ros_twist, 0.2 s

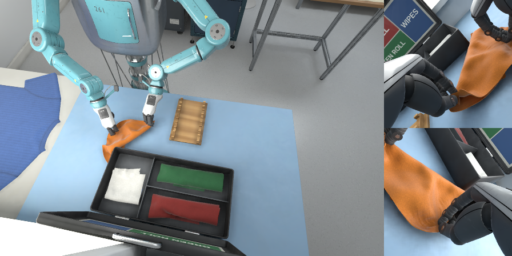R 525 57 864, -1 0 -100, 88 47 -1, 0, tips 15 44 122, 22 51 123, 4 54 124. L 475 218 893, 21 -1 -98, -98 7 -21, 0, tips 15 -44 122, 22 -56 125, 4 -55 124. Base. Camera 894 441 1683, -46 -4 -89, -14 99 3

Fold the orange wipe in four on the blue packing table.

right_twist: {linear: {x: -0.008, y: -0.003, z: 0.027}, angular: {x: 0.00, y: 0.00, z: 0.00}}
right_gripper: {position: 0.000}
right_thumb: {thumb_x: 0.000, thumb_y: 0.000, thumb_z: 0.000}
right_index: {index_x: 0.000, index_y: 0.000, index_z: 0.000}
right_middle: {middle_x: 0.000, middle_y: 0.000, middle_z: 0.000}
left_twist: {linear: {x: 0.000, y: 0.000, z: 0.000}, angular: {x: 0.00, y: 0.00, z: 0.00}}
left_gripper: {position: 0.000}
left_thumb: {thumb_x: 0.000, thumb_y: 0.000, thumb_z: 0.000}
left_index: {index_x: 0.000, index_y: 0.000, index_z: 0.000}
left_middle: {middle_x: 0.000, middle_y: 0.000, middle_z: 0.000}
cmd_vel: {linear: {x: 0.000, y: 0.000}, angular: {z: 0.00}}
